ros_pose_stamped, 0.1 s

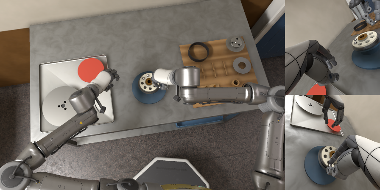R 558 140 126, -1 -1 -100, 41 91 -1, 3, tips 16 35 134, 18 60 136, 7 49 70, -11 45 62. L 571 359 113, 30 -16 -94, -84 43 -34, 22, tips 15 -32 134, 25 -70 136, 6 -69 136, -11 -70 131. Base. Camera 198 177 1138, 29 4 -95, 7 -100 -2
right_pose: {position: {x: 0.5585, y: 0.1396, z: 0.1265}, orientation: {x: -0.207, y: -0.978, z: 0.007, w: 0.003}}
right_gripper: {position: 0.0030}
right_thumb: {thumb_x: 0.0160, thumb_y: 0.0352, thumb_z: 0.1342}
right_index: {index_x: 0.0176, index_y: 0.0603, index_z: 0.1360}
right_middle: {middle_x: 0.0067, middle_y: 0.0485, middle_z: 0.0695}
right_ring: {ring_x: -0.0107, ring_y: 0.0454, ring_z: 0.0620}
left_pose: {position: {x: 0.5710, y: 0.3593, z: 0.1133}, orientation: {x: -0.513, y: 0.841, z: -0.148, w: 0.091}}
left_gripper: {position: 0.0217}
left_thumb: {thumb_x: 0.0154, thumb_y: -0.0316, thumb_z: 0.1343}
left_index: {index_x: 0.0247, index_y: -0.0696, index_z: 0.1356}
left_middle: {middle_x: 0.0064, middle_y: -0.0693, middle_z: 0.1356}
left_ring: {ring_x: -0.0112, ring_y: -0.0704, ring_z: 0.1313}
base: {forward: 0.0000, left: 0.0000, turn_left: 0.000}

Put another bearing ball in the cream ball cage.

right_pose: {position: {x: 0.5601, y: 0.1800, z: 0.1174}, orientation: {x: -0.169, y: -0.986, z: 0.000, w: -0.001}}
right_gripper: {position: 0.0000}
right_thumb: {thumb_x: 0.0170, thumb_y: 0.0436, thumb_z: 0.1317}
right_index: {index_x: 0.0192, index_y: 0.0512, index_z: 0.1331}
right_middle: {middle_x: 0.0066, middle_y: 0.0485, middle_z: 0.0694}
left_pose: {position: {x: 0.5710, y: 0.3595, z: 0.1134}, orientation: {x: -0.513, y: 0.841, z: -0.148, w: 0.091}}
left_thumb: {thumb_x: 0.0150, thumb_y: -0.0314, thumb_z: 0.1343}
left_index: {index_x: 0.0248, index_y: -0.0690, index_z: 0.1357}
left_middle: {middle_x: 0.0064, middle_y: -0.0695, middle_z: 0.1357}
left_ring: {ring_x: -0.0113, ring_y: -0.0705, ring_z: 0.1313}
